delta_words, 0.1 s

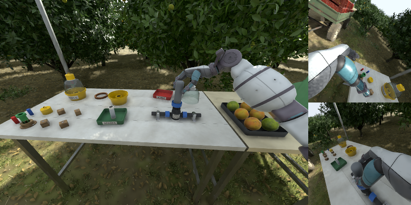R 142 226 533, -61 71 -35, -50 -1 87, 34, tips 19 30 153, 34 85 155, 9 84 154. L -600 124 263, -13 46 88, 96 -14 22, 119, tips 21 14 152, 30 -130 154, 6 -130 154. Base. Head -1 30. Camera 421, 0 51 86, 100 0 0

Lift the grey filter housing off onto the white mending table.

R up 45 near 2 tipaway 0 close 14t504524493i499487497m499489496 L left 1 near 2 tipaway 0 B500500500 E501500
